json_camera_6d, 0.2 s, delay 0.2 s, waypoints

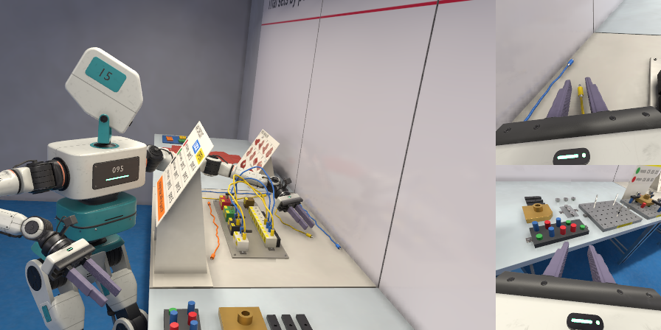R -349 327 1107, 77 62 -16, -35 20 -92, 44. L 259 260 1899, 55 66 -52, -74 9 -67, 32. Base. Camera 752, 11 -96 -25
{"right": {"position": [-0.349, 0.327, 1.107], "rotation": [0.536, -0.759, -0.371, -0.350, 0.200, -0.915], "gripper": 0.044}, "left": {"position": [0.259, 0.260, 1.899], "rotation": [0.393, -0.748, -0.534, -0.739, 0.089, -0.668], "gripper": 0.032}, "base": [0.000, 0.000, 0.000]}

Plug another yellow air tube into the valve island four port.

{"right": {"position": [-0.350, 0.327, 1.107], "rotation": [0.539, -0.757, -0.369, -0.343, 0.202, -0.917], "gripper": 0.044}, "left": {"position": [0.259, 0.259, 1.898], "rotation": [0.393, -0.748, -0.535, -0.737, 0.092, -0.669], "gripper": 0.032}, "base": [0.000, 0.000, 0.000]}
